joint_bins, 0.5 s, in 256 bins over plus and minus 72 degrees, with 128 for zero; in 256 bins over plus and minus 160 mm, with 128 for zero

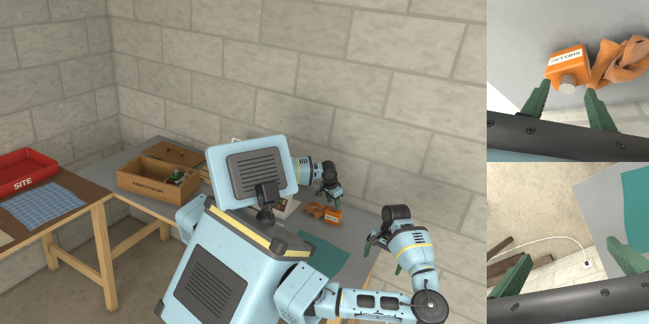R joints 145 66 -81 116 112 -112 55, 411 -329 193, 0 0 -100, 1 100 0, 110. L joints 135 8 -96 54 93 -76 28, 706 49 112, 33 -10 -94, 32 95 1, 51. Torso joints 328. Base. Camera -715 -671 1137, 64 60 -48, 70 -71 6

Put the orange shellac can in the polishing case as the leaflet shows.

128 128 128 128 128 128 128 255 124 126 128 124 126 131 126 119 128 128 128 128
